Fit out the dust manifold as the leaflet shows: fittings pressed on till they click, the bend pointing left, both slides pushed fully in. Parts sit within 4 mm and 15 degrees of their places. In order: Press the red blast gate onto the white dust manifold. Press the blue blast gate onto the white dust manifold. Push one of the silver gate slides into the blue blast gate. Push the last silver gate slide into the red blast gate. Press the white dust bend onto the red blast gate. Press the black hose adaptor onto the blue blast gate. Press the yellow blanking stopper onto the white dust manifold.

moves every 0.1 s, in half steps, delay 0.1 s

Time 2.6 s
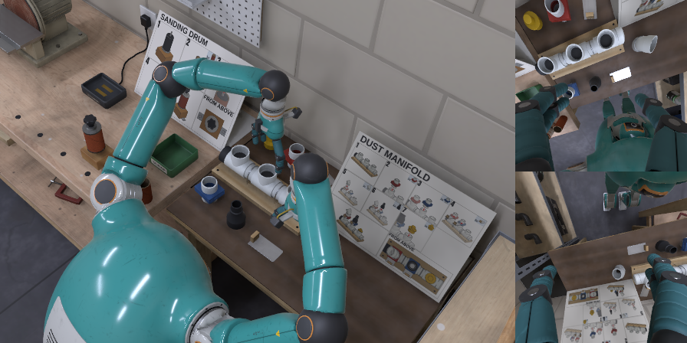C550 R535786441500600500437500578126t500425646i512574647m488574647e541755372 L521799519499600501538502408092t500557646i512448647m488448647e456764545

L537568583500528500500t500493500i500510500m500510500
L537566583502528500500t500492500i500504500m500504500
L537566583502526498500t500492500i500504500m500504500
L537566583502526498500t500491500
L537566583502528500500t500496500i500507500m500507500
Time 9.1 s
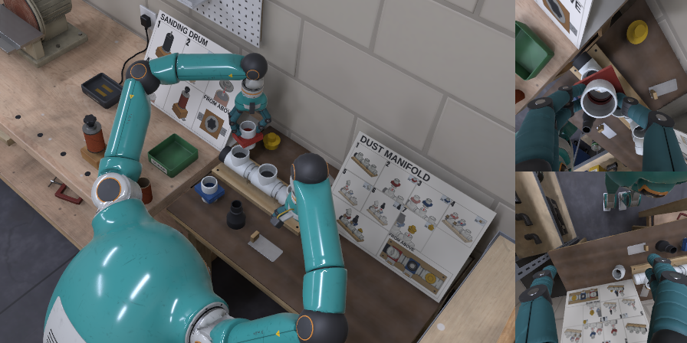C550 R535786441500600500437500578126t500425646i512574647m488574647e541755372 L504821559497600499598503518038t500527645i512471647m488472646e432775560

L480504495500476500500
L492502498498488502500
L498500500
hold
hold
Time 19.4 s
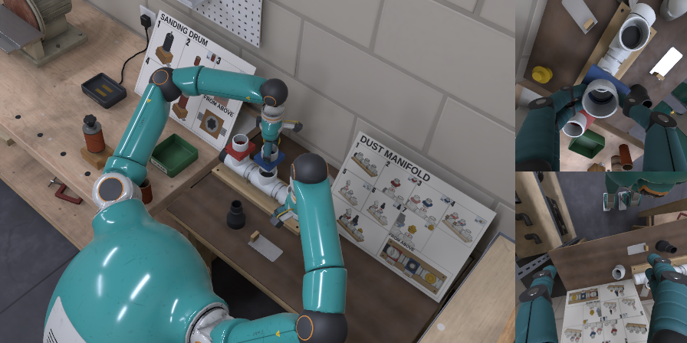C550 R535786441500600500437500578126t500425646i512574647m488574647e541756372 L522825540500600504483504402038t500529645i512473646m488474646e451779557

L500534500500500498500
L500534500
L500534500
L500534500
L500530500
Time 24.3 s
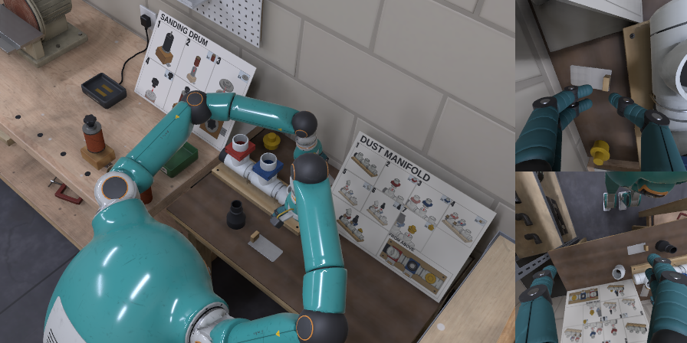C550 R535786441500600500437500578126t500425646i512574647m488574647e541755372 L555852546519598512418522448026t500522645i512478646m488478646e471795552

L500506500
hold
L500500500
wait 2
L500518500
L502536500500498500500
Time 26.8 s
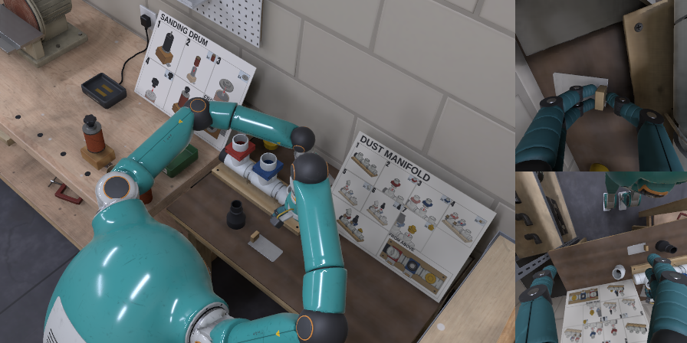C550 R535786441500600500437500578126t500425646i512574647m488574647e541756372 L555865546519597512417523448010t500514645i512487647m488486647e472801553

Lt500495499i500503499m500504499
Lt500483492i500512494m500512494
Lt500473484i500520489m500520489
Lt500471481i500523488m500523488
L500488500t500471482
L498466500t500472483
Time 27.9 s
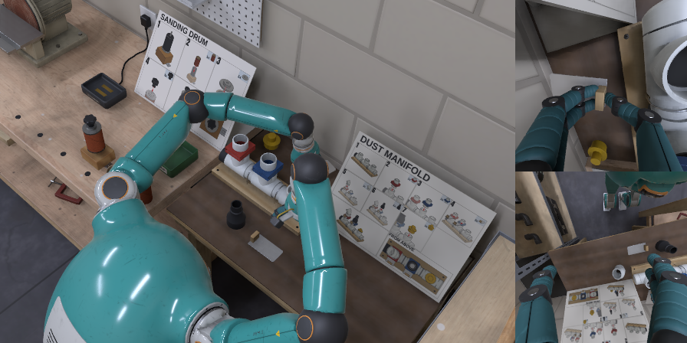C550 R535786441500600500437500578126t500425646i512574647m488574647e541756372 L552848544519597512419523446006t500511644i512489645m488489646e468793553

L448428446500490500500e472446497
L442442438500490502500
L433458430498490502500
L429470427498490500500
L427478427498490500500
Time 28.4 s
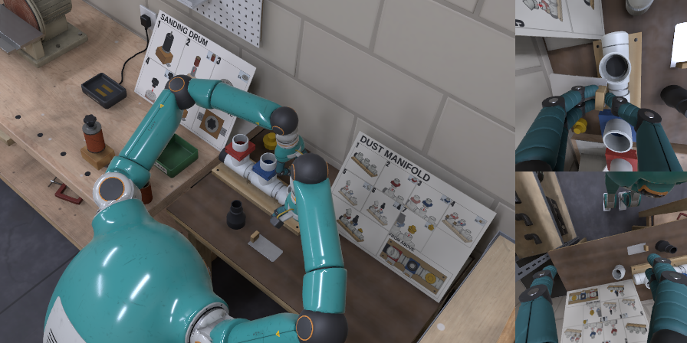C550 R535786441500600500437500578126t500425646i512574647m488574647e541756372 L535829527518597514425523438006t500511644i512489645m488489646e459779554

L423484429498490502500
L419490433500490502500e476472497
L414498445500490502500e468474501
L406510461498488502500e458484510
L411524485498488502500e453498518
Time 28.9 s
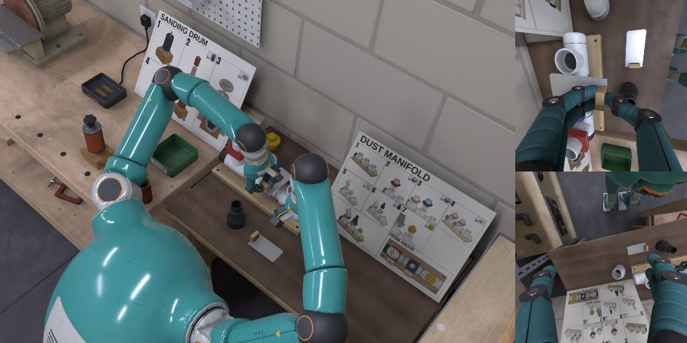C550 R535786441500600500437500578126t500425646i512574647m488574647e541755372 L513827509517597516431523431006t500511644i512489645m488489646e450773554

L430534511498490502500e451508522
L455534524498492502500e459516522
L475528523498494500500
L487518515
hold
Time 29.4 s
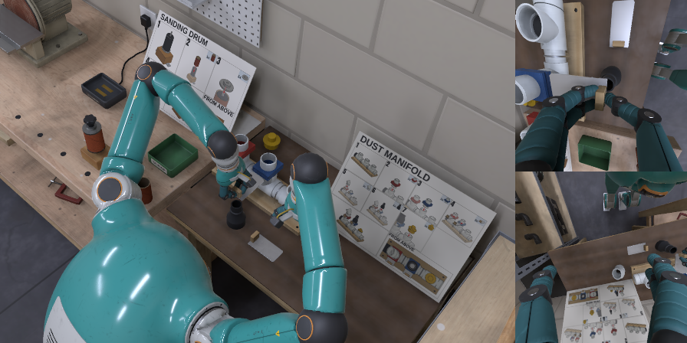C550 R535786441500600500437500578126t500425646i512574647m488574647e541755372 L498835512515597516437522426006t500511644i512489645m488489646e440776559

hold
hold
hold
hold
L508502510496500506500
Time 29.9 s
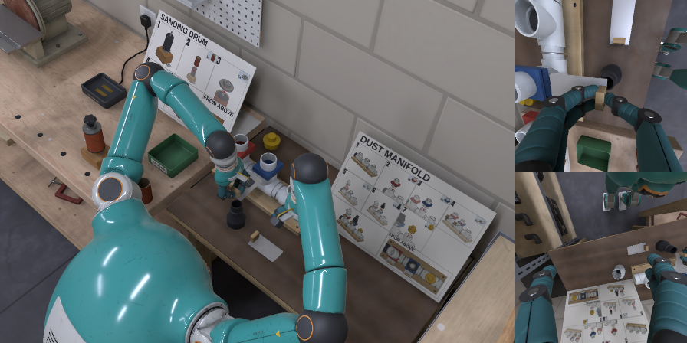C550 R535786441500600500437500578126t500425646i512574647m488574647e541755372 L498835513515597516437522426006t500511644i512489645m488489646e440776559

L515504521492498510500
L517504525
L519500523
L525500527
L531502535
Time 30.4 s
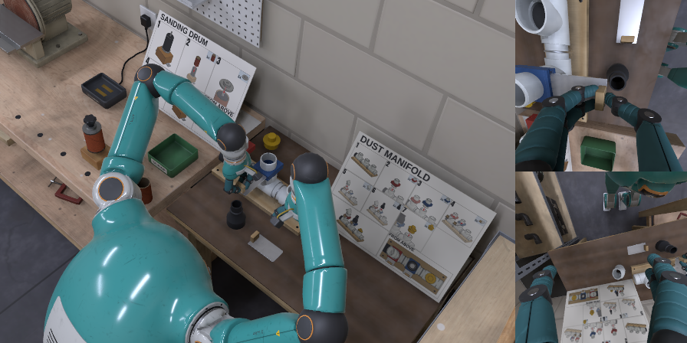C550 R535786441500600500437500578126t500425646i512574647m488574647e541755372 L503835519510599513437517424006t500511644i512489645m488489646e441779560

L534500541504500498500
L534500541e504502500
L531500537502502498500
L525498529
L513500516502500498500
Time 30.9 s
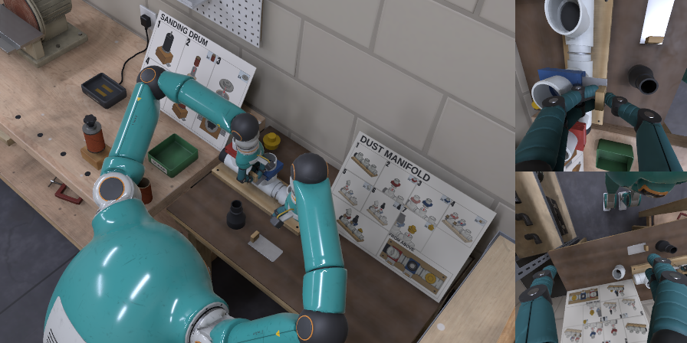C550 R535786441500600500437500578126t500425646i512574647m488574647e541755372 L511836529511598514436518425006t500511644i512489645m488489646e442780561

L504500506
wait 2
L502500502t500478488i500517492m500517492
Lt500492497i500506498m500506498
Lt500501500i500499500m500499500
Lt500502500i500498500m500498500
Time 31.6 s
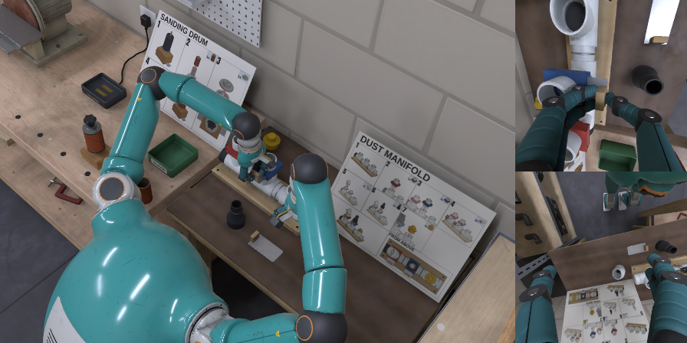C550 R535786441500600500437500578126t500425646i512574647m488574647e541755372 L512836529512598515436519425007t500513645i512489646m488489646e442781561

Lt500501499i500497500m500497500
hold
hold
Li500497500
L500494500m500498500
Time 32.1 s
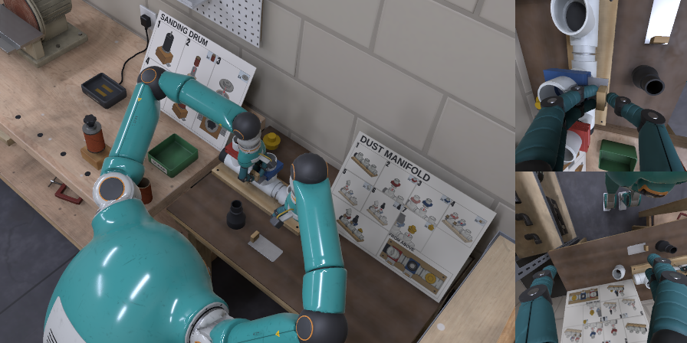C550 R535786441500600500437500578126t500425646i512574647m488574647e541755372 L512836529512598515436519425011t500515644i512488645m488487646e442781561

L500476500i500496501
L502454498500496500500
L501442486500482500500i500499500
L501444470500466500500
L500470456500446500500t500501501i500500501m500499501e535462469
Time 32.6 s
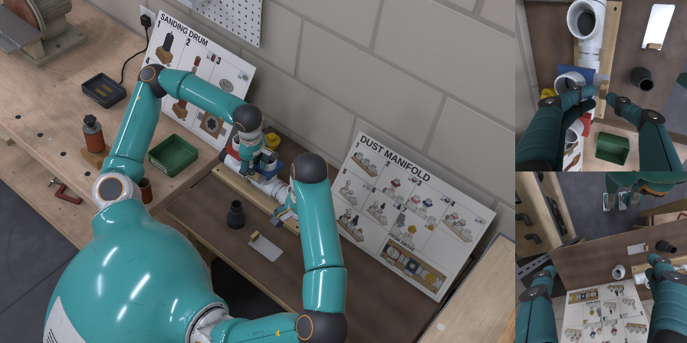C550 R535786441500600500437500578126t500425646i512574647m488574647e541755372 L512824526510598517447520417013t500515644i512485645m488485646e445776558

L502500446502432500500t500502501i500499501
L504524442502426500500m500498501
L504540444502426500500t500502501i500499500
L504554446502426500500e555492466
L504562448502424500500
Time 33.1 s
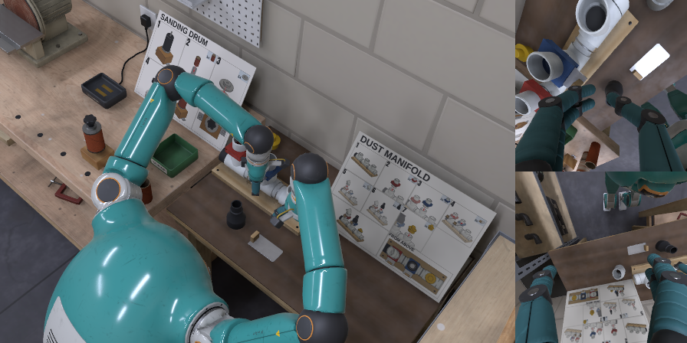C550 R535786441500600500437500578126t500425646i512574647m488574647e541755372 L513831512497598521510522403017t500517645i512484646m488483647e459770548

L504570450502424500500
L504574452502426500500
L504568458502434500500
L503556466500446500500e535514479
L503540476500460500500
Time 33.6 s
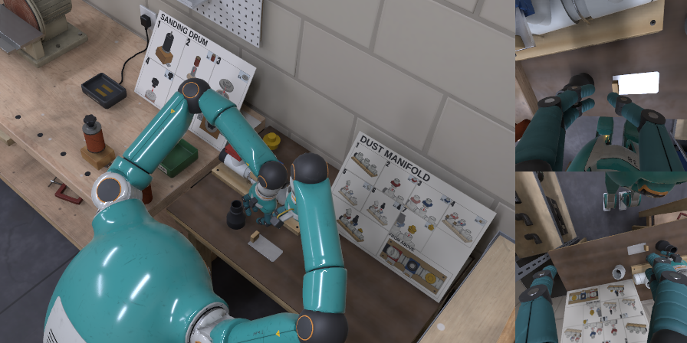C550 R535786441500600500437500578126t500425646i512574647m488574647e541756372 L514849499484597518566524429017t500518646i512483646m488483647e473774541

L501526486500474500500
L500514494500488500500
hold
hold
hold
hold
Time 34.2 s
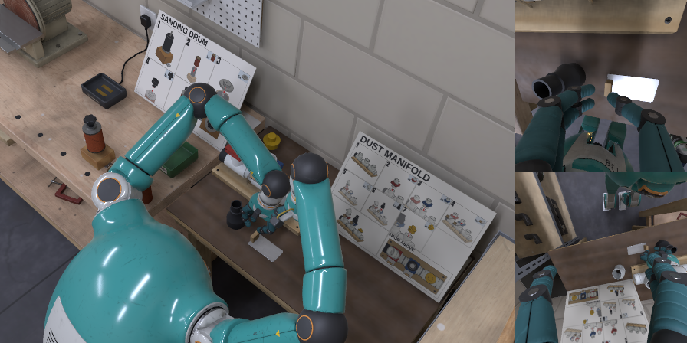C550 R535786441500600500437500578126t500425646i512574647m488574647e541756372 L514853497482597516574524437017t500518646i512483646m488483647e475776540

hold
L500516494t500504500i500496500m500496500
L498534492500498500500
L498544494t500504500
L500544498m500498500
L500538500
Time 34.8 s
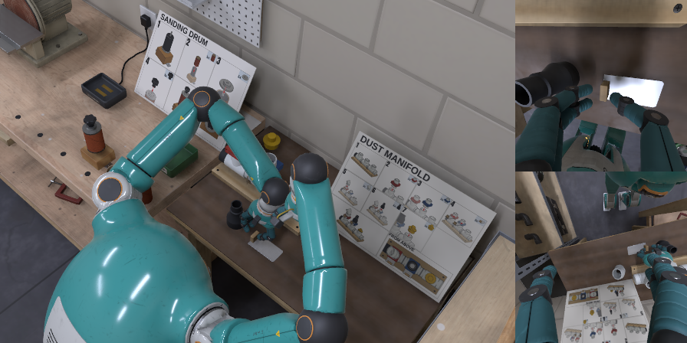C550 R535786441500600500437500578126t500425646i512574647m488574647e541756372 L513861496481597516574524438025t500522646i512480646m488480647e478780540

L500526500
L498514498
L498506500
hold
hold
Lt500497501i500505500m500505500
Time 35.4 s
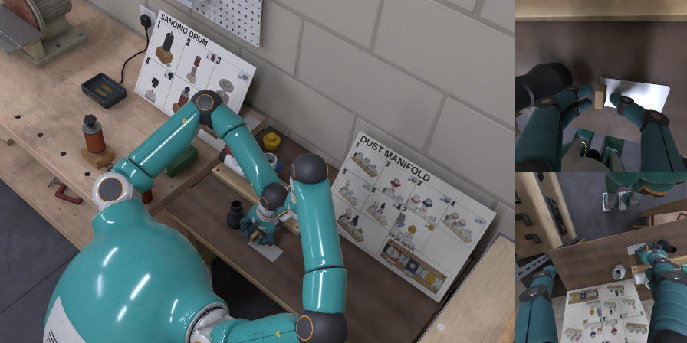C550 R535786441500600500437500578126t500425646i512574647m488574647e541756372 L514864496482597515574524438024t500521645i512479646m488479647e479782540

hold
Lt500496501m500505500
Lt500496500i500505500m500505500
Lt500496500i500505500m500505500
Lt500496500i500505500m500505500
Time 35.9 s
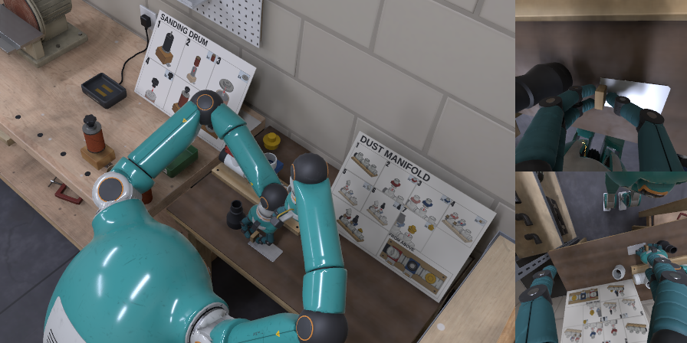C550 R535786441500600500437500578126t500425646i512574647m488574647e541756372 L513865496482597515574524438011t500514645i512486647m488486647e479782540

Lt500501501i500505500m500506500
Lt500495498i500504498m500505498
Lt500483492i500513494m500514494
Lt500473484i500521489m500521488
L498488500t500471482i500523488m500523487
L496466500500496500500t500471483m500524488
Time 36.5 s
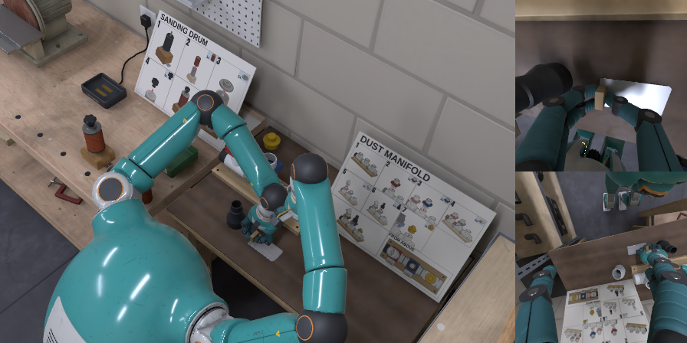C550 R535786441500600500437500578126t500425646i512574647m488574647e541756372 L513865496482597515574524438006t500512644i512489646m488489646e479782540

L486444501500484500500m500523488e476462501
L470428501500466500500
L454422506500450500500
L442428512500438500500
L437438524498430500500
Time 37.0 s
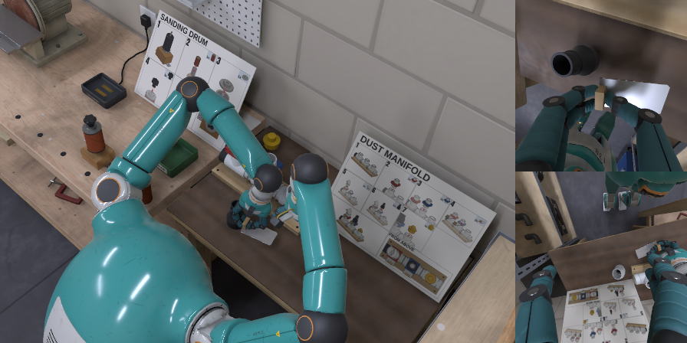C550 R535786441500600500437500578126t500425646i512574647m488574647e541755372 L505848497479597510589523462006t500512644i512489646m488489646e470772542

L433448539498428502500e403472540
L434462554500428502500e393482540
L435474568500428502500e385498542
L439484580500430502500e382514542
L445490588500430500500e381526536
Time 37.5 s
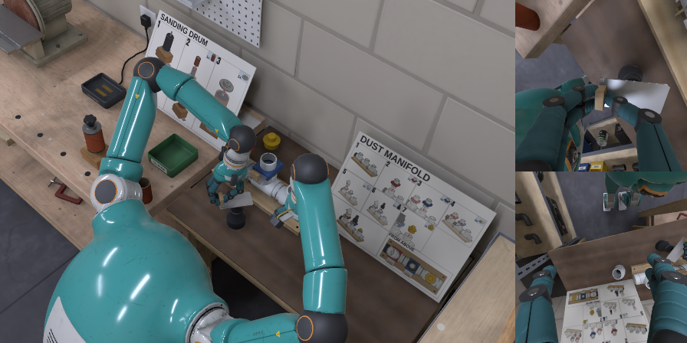C550 R535786441500600500437500578126t500425646i512574647m488574647e541756372 L486836512478597492591523533006t500512644i512489646m488489646e436768555

L455494586500434500500e395530526
L469496577500442502500e419526515
L482498563500456502500
L490498544502470502500
L495500526502482500500
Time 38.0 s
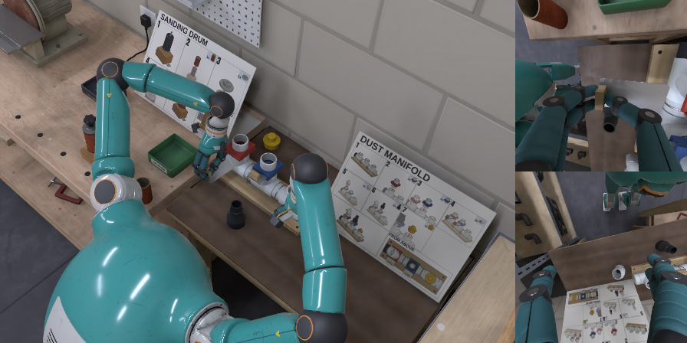C550 R535786441500600500437500578126t500425646i512574647m488574647e541756372 L478835531484597482565524572006t500512644i512489646m488489646e415775559

L498500510
hold
hold
hold
hold
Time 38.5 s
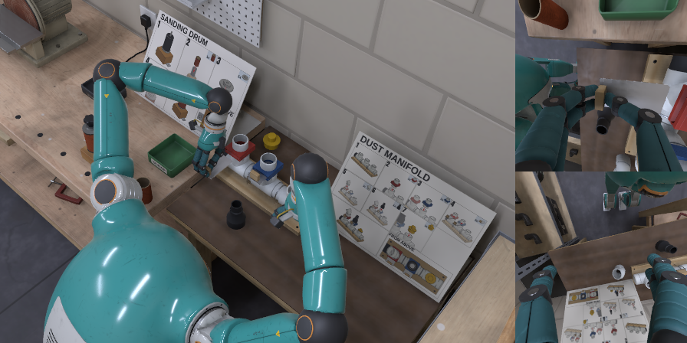C550 R535786441500600500437500578126t500425646i512574647m488574647e541755372 L477836532485597482563524574006t500512644i512489646m488489646e414775560

L508500502504504498500
L516500505508504498500
L519500513506502498500
L519500519
L523500529
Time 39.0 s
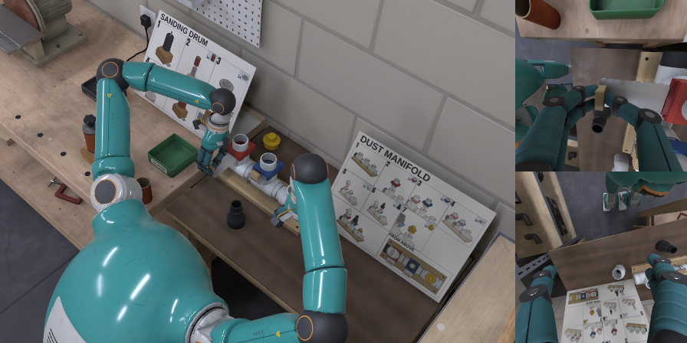C550 R535786441500600500437500578126t500425646i512574647m488574647e541755372 L481836535486598486565520573006t500512644i512489646m488489646e417774560

L529500535
L533502537502500500500
L531502533
L517500519
L504500506
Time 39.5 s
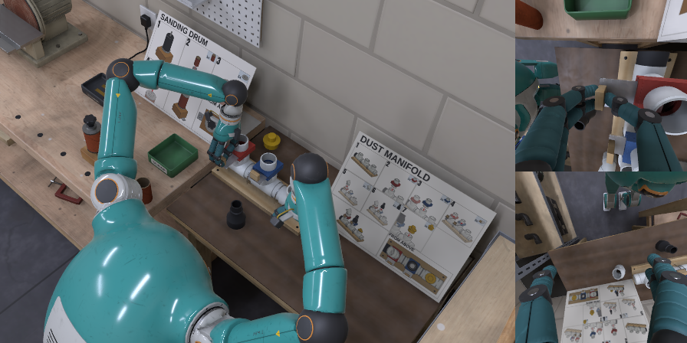C550 R535786441500600500437500578126t500425646i512574647m488574647e541755372 L488836543486598486565520574006t500512644i512489646m488489646e423775560

hold
hold
Lt500478489i500518492m500518492
Lt500492497i500506498m500506498
Lt500501500i500499500m500499500
Lt500502500i500498500m500498500
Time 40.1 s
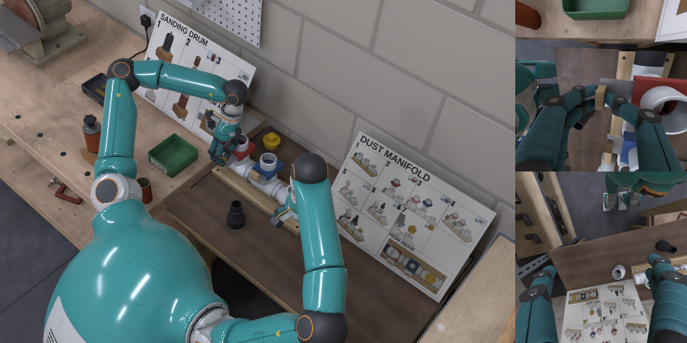C550 R535786441500600500437500578126t500425646i512574647m488574647e541755372 L488836543486598486565519574007t500512645i512488646m488488646e423775560

Lt500503500i500497500m500497500
Lt500503500i500497500m500497500
hold
hold
Lt500502499
hold
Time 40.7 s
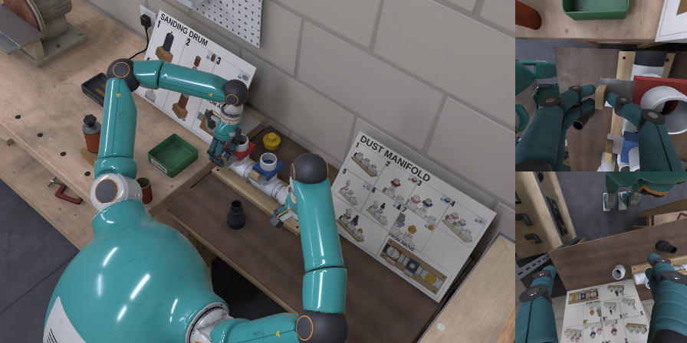C550 R535786441500600500437500578126t500425646i512574647m488574647e541755372 L488836543486598487565519574015t500516644i512484646m488484647e423775560

L500500502502500498500
L500500500521500481500
L500500500541500464500
L500494500548500456500t500500501i500499500m500498500
L504492504548500456500e450520504
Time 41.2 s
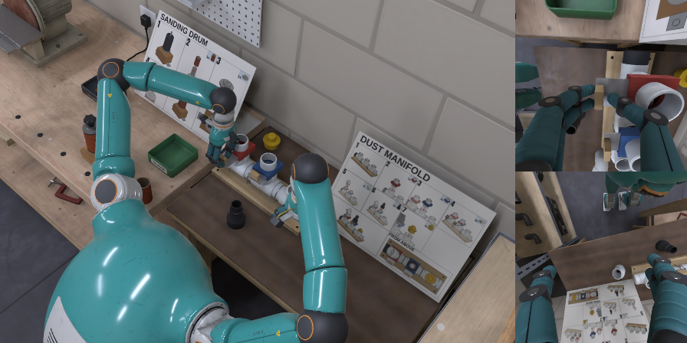C550 R535786441500600500437500578126t500425646i512574647m488574647e541755372 L489835544508599512565485574017t500518644i512483646m488483647e413775559

L510494510533500469500
L515498515517500483500
L510498512
hold
hold
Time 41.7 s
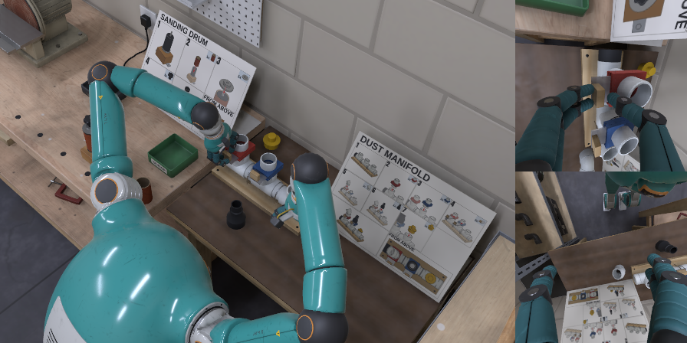C550 R535786441500600500437500578126t500425646i512574647m488574647e541755372 L492834547524593528561463570018t500517645i512482647m488482647e410777560

hold
L498500498
L496500494i500501499
hold
L498500498t500501501i500499500
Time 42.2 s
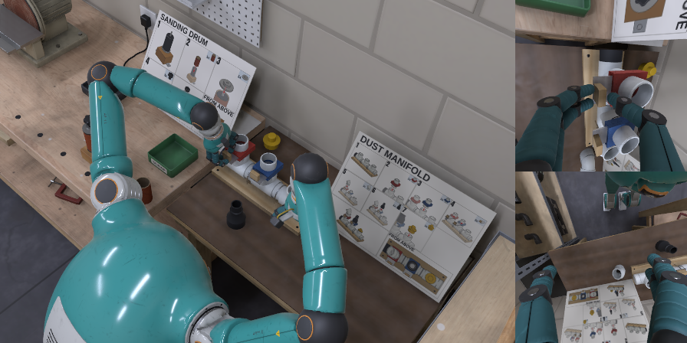C550 R535786441500600500437500578126t500425646i512574647m488574647e541755372 L491834546523593528561463570018t500517645i512483646m488482647e410777560

Lt500502501
hold
L500496500
L500476500
L502454498
L517438485500504502500e522484497
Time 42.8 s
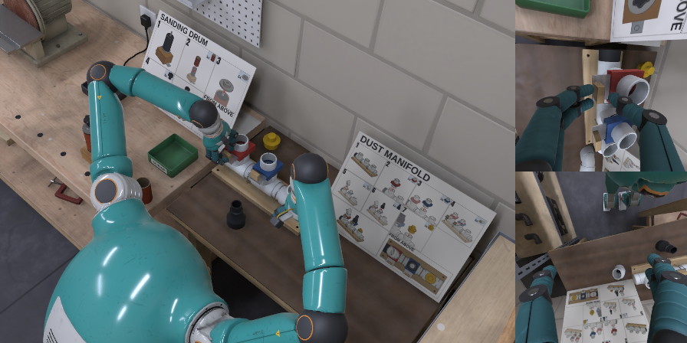C550 R535786441500600500437500578126t500425646i512574647m488574647e541755372 L491829546524593528561463570020t500519645i512482646m488482647e409776560

L531436473498506502500e542480496
L523460479e530484497
hold
hold
hold
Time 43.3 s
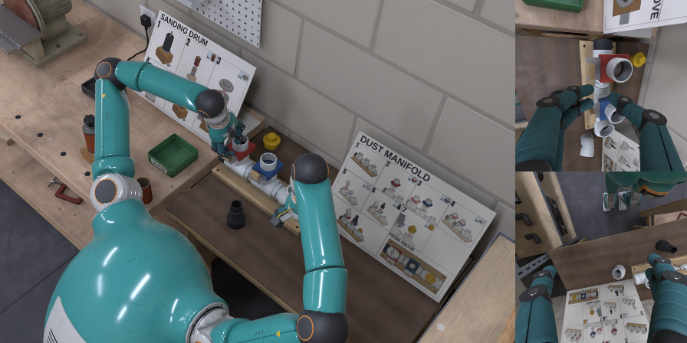C550 R535786441500600500437500578126t500425646i512574647m488574647e541755372 L495820542523593527564464568020t500519645i512482646m488482647e415773559

L535502471494510506500t500504500i500496500m500496500
L572504441488520510500t500513500i500487500m500487500
L587510429488522512500t500521500i500480500m500479500e605474482
L583516429490522512500t500525500i500475500m500475500
L581522431490522510500
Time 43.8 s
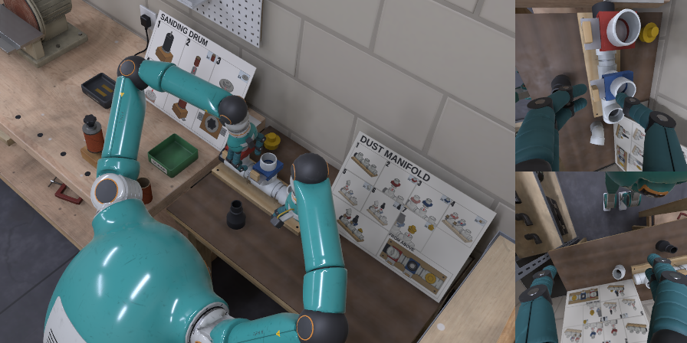C550 R535786441500600500438500578126t500425646i512574647m488574647e541756372 L512822528518597516576476560056t500538646i512464647m488464647e437769555

L581528431490522510500
L582532433490520510500
L582534435492520510500e599512458
L582536435492520510500e594516452
L580536435492520510500
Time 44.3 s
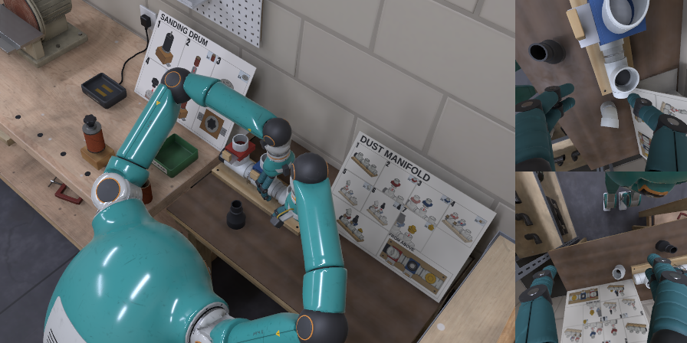C550 R535786441501600500437500578126t500425646i512574647m488574647e541755372 L534831510509599505589490545077t500548646i512454646m488454647e466772545

L580538435494522512500
L580538437494520512500
L572534443494518510500
L558526452496516506500
L541518466498510504500
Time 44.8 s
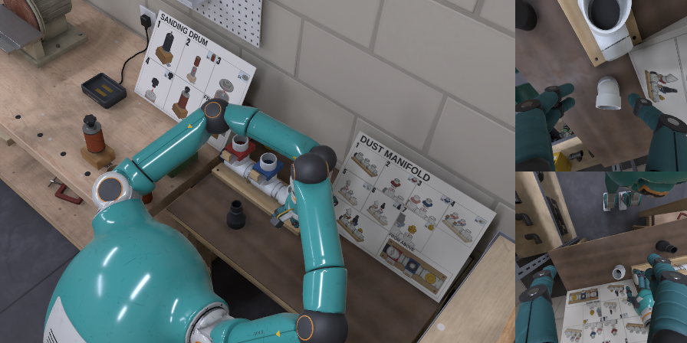C550 R535786441500600500437500578126t500425646i512574647m488574647e541755372 L554840493498600499596502528077t500548646i512454646m488454647e489782527

L527512479500506502500
L514508489
L504502498500502500500
hold
L500500500
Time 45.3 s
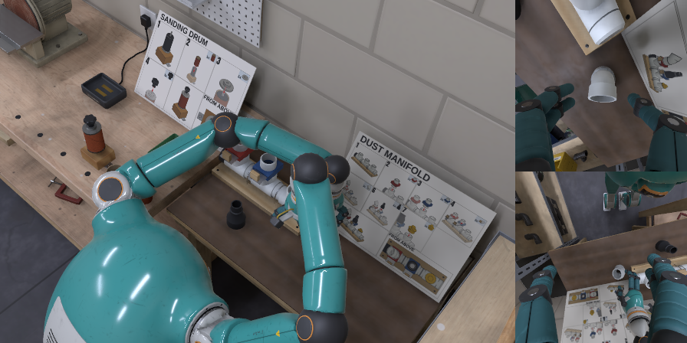C550 R535786441500600500437500578126t500425646i512574647m488574647e541755372 L558842491496600499597504525077t500548646i512454646m488454647e492784522

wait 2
L502516500500496500500
L502534500
L502554500500498500500
L500568500
L500576500
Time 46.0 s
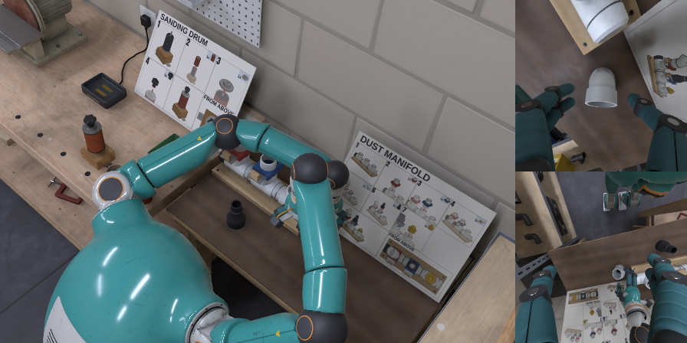C550 R535786441500600500437500578126t500425646i512574647m488574647e541755372 L558849491496600499596504527077t500548646i512454646m488454647e493788523

L500570500
L500552500
L500532500
L500514500
hold
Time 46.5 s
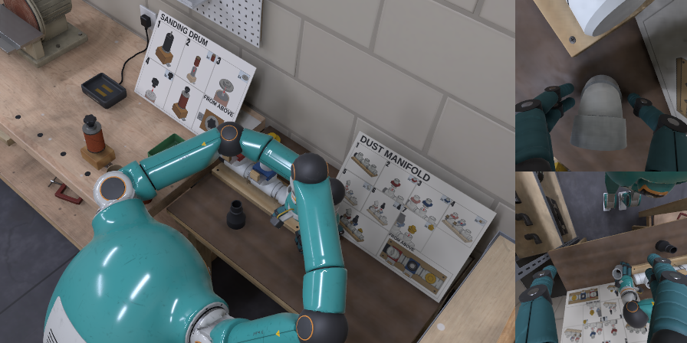C550 R535786441500600500437500578126t500425646i512574647m488574647e541755372 L558865491496600499596504527077t500548646i512454646m488454647e495796524

hold
L500500500
hold
Lt500495500i500505500m500505500
hold
Li500505500
Lt500496500i500505500m500505500
Lt500496500i500505500m500505500
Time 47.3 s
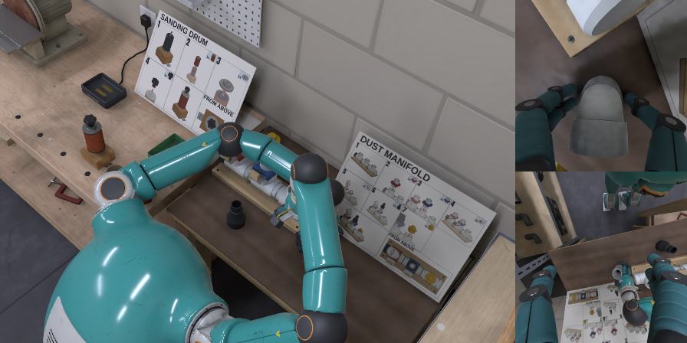C550 R535786441500600500437500578126t500425646i512574647m488574647e541755372 L558865491496600499596504527067t500543646i512459646m488458647e495796524

Lt500496500i500505500m500505500
Lt500495500i500505500m500505500
Lt500495500i500505500m500505500
Lt500495500i500505500m500505500
Lt500495500i500505500m500505500
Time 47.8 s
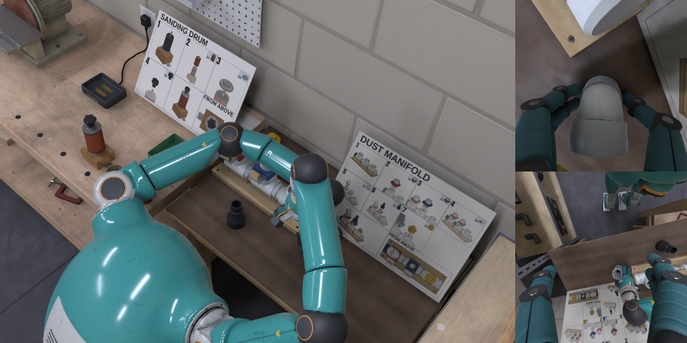C550 R535786441500600500437500578126t500425646i512574647m488574647e541755372 L558865491496600499596504527053t500536646i512466646m488466647e495796524

Lt500499500i500505500m500505500
Lt500493499m500505499
Lt500480495i500514497m500514497
Lt500468489i500522494m500523494
L498488502t500466487i500525492m500525492
L496468502500502500500t500466487i500527492m500527492
L488444508500512500500e486464511
L475428519500524500500i500528492m500528492e473452521
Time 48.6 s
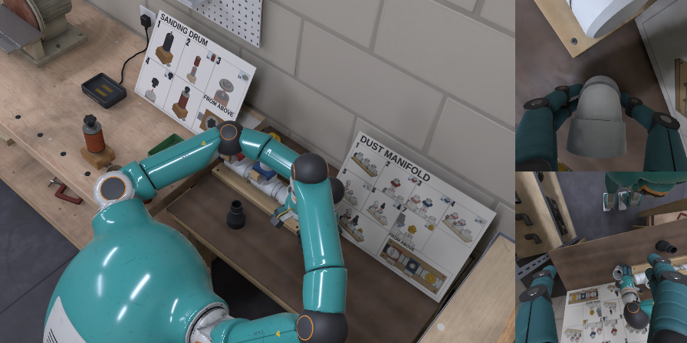C550 R535786441500600500437500578126t500425646i512574647m488574647e541755372 L557861491496600499597504525048t500533645i512467646m488468647e493792525

L463422529500540500500
L455426536500558500500
L454428542500568500500
L450436548500570500500
L450442552500570502500
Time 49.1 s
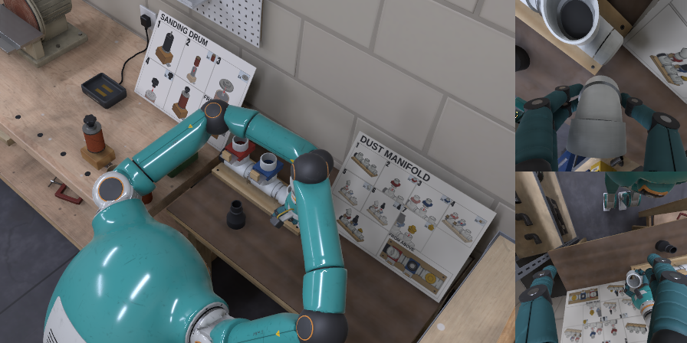C550 R535786441500600500437500578126t500425646i512574647m488574647e541756372 L546841500497600501597503477048t500533645i512468646m488468647e481782537

L450446556500570502500
L448450558500570502500
L448452560500570500500
L448456564500570500500
L446462566500570502500e439494538
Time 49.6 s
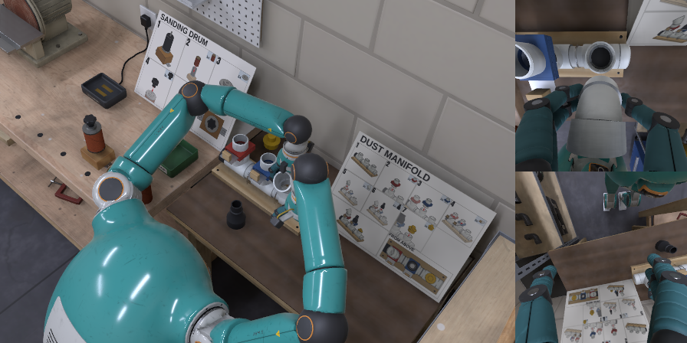C550 R535786441500600500437500578126t500425646i512574647m488574647e541756372 L532826516499600502562503422048t500533645i512468646m488468647e466779549

L446468568500570502500
L447476570500572500500
L447486574500572502500
L447492576500570502500
L447496576500570500500
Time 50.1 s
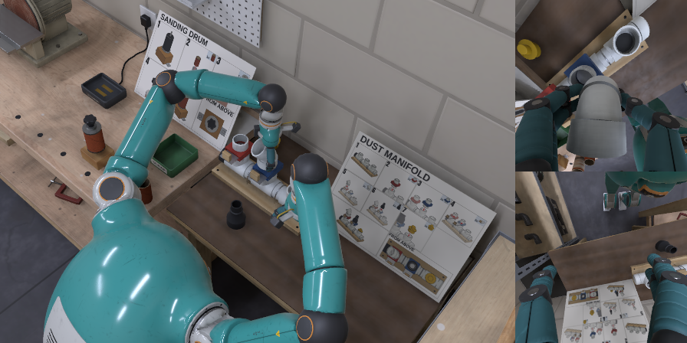C550 R535786441500600500437500578126t500425646i512574647m488574647e541755372 L517820535499600503500503400048t500533645i512468646m488468647e448782559

L445500576502572500500e431514525
L449504572502566500500e435510518
L456506564500558502500
L466506549500546502500
L477506533500530500500
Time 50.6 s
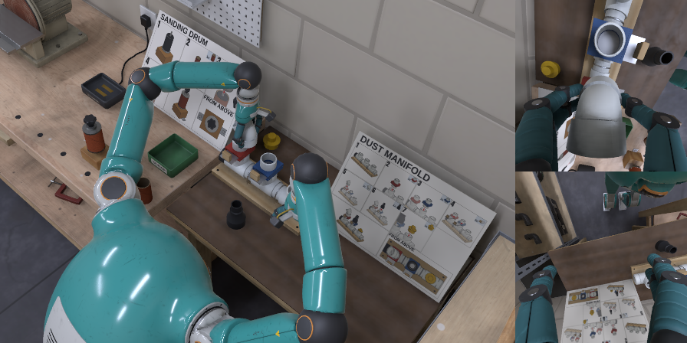C550 R535786441500600500437500578126t500425646i512574647m488574647e541755372 L503820554501600503444503417048t500533645i512468646m488468647e433786564

L487504519502518500500
hold
hold
hold
hold
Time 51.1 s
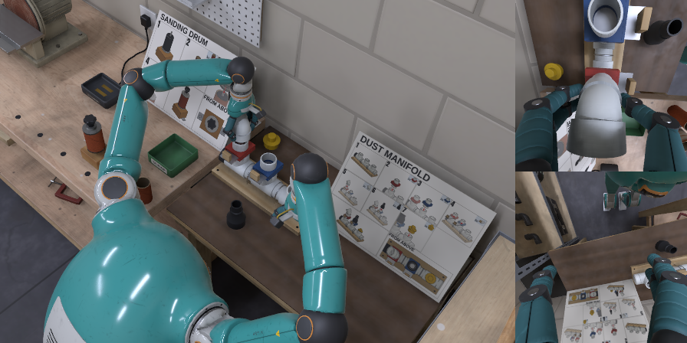C550 R535786441500600500437500578126t500425646i512574647m488574647e541755372 L501821558501600503435503424048t500533645i512468646m488468647e430786565

hold
L498508502
L496516504500502498500
L496518502
L498518500
L500520500
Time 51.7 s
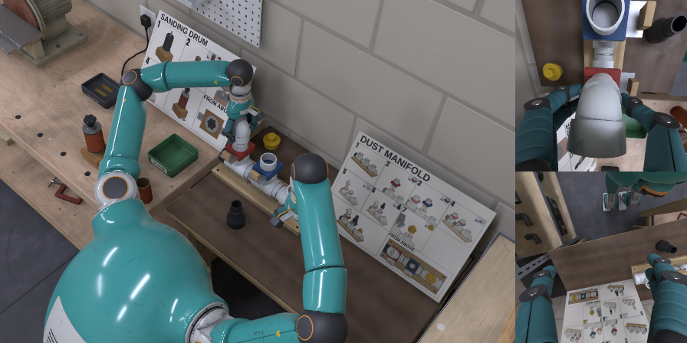C550 R535786441500600500437500578126t500425646i512574647m488574647e541755372 L500824558502600503434504425048t500533645i512468646m488468647e429788565

L502524500
L500530500
L500534500
L500534500
L500530500
